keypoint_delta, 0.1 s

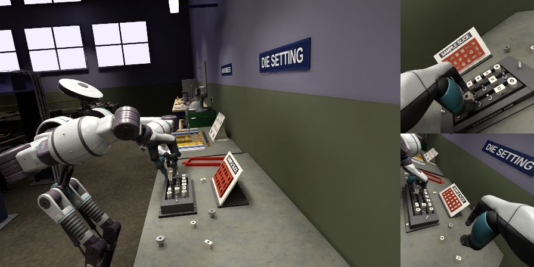R -144 315 897, 14 98 14, 69 -20 69, 16, tips 21 33 153, 23 84 155, 9 54 93. L -209 514 1324, 3 100 0, -100 3 -7, 8, tips 21 -38 153, 24 -76 155, 9 -56 79. Base. Camera 1497, -2 22 98, 100 8 0

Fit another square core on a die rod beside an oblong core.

R500499502503499503497501496t500500500i500500500m499500500 L497515494508500500492500499t502486496i502513496m500500500 B500500500
